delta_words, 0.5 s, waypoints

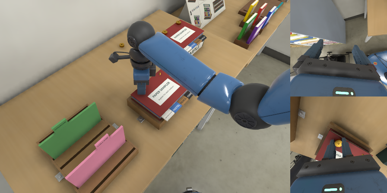R -5 525 424, 0 100 0, -1 0 100, 23. L -178 370 -219, -64 76 10, 69 51 51, 94. Base. Camera 611, 1 81 59, 100 -2 0

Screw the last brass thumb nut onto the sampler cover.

R right 0 tipaway 0 open 23 L right 0 B500500500
